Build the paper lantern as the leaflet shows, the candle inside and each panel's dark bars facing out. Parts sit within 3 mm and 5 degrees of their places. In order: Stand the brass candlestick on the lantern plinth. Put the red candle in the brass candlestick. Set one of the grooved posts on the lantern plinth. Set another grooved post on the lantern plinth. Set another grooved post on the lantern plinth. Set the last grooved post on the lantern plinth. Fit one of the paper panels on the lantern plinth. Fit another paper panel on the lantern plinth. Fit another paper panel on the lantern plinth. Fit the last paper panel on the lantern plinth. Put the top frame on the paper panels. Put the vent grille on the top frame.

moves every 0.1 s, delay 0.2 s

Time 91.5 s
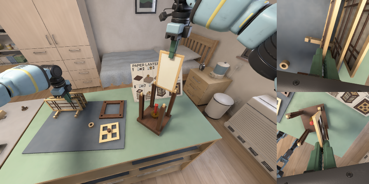C542 R537547361497600501562501578005e576518299 L387618365499600501497499600005e390549288

L499490500
hold
L500500500
hold
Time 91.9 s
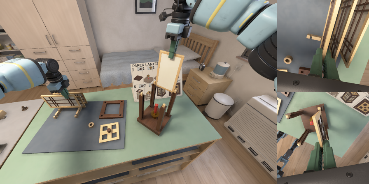C542 R537547361497600501562501578005e576518299 L387612364499600501497499600005e389547288

R500500500
R500503500
R500506500
R501512500
R501518500
R500525500
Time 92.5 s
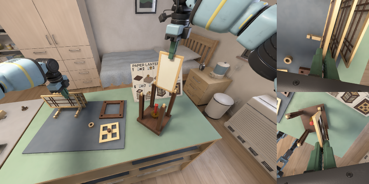C542 R537548361498600501562501578005e578519299 L387612365499600501497499600005e389547288

R500529500
R500533500
R500535500
R500536500
